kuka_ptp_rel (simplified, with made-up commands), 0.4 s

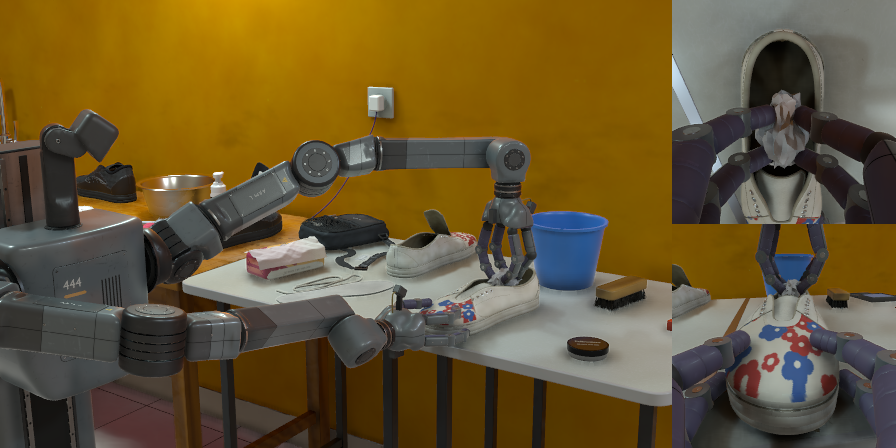R joints 85 -24 -100 66 125 7 53, 484 611 885, 7 100 -7, 100 -7 0, 54, tips 22 -40 175, 22 33 175, -22 61 176, -22 -64 176. L joints -35 126 -19 34 -26 88 -63, 517 820 937, 0 0 -100, 98 -20 0, 14, tips 22 17 175, 22 -17 176, -22 -20 176, -22 19 175. Torso joints 437. Camera 1540 -952 1545, -63 74 -23, 76 65 -2

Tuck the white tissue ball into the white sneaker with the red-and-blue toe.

R: PTP_REL {A1 -0.11, A2 -0.05, A3 0.06, A4 -0.12, A5 -0.12, A6 -0.09, A7 0.01}
R: GRIP(38.8)
L: PTP_REL {A1 -0.04, A2 -0.51, A3 0.06, A4 1.18, A5 -0.32, A6 -1.37, A7 0.27}
L: GRIP(15.9)
L: SET_thumb({thumb_x 0.0, thumb_y 15.5, thumb_z 2.7})
L: SET_index({index_x 0.0, index_y -17.9, index_z 3.6})
L: SET_middle({middle_x 0.0, middle_y -16.4, middle_z 3.5})
L: SET_ring({ring_x 0.0, ring_y 16.9, ring_z 3.3})
